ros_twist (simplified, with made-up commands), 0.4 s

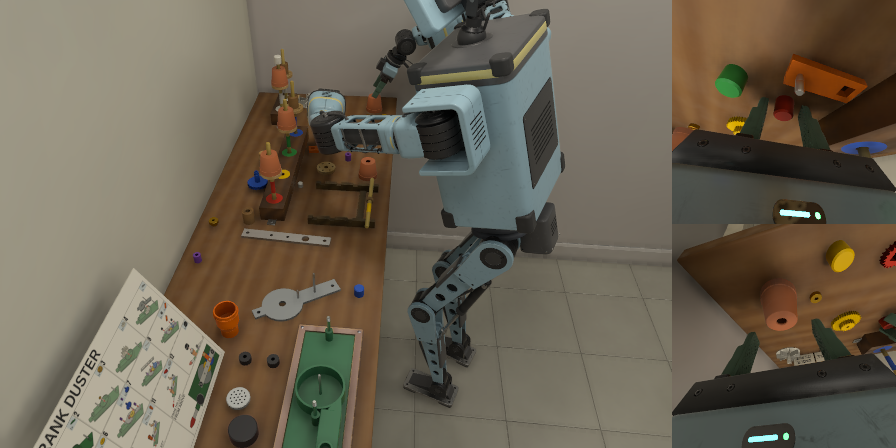R 532 -392 906, 43 19 -88, -41 91 0, 74. L 574 -104 839, 26 -32 -91, 78 63 0, 43. Base. Camera -331 1301 1877, 40 -64 -65, -86 -51 -2

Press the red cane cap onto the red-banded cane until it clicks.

right_twist: {linear: {x: 0.000, y: 0.000, z: 0.000}, angular: {x: 0.00, y: 0.00, z: 0.00}}
right_gripper: {position: 0.074}
left_twist: {linear: {x: 0.000, y: 0.000, z: 0.000}, angular: {x: 0.00, y: 0.00, z: 0.00}}
left_gripper: {position: 0.000}
cmd_vel: {linear: {x: 0.000, y: 0.000}, angular: {z: 0.000}}
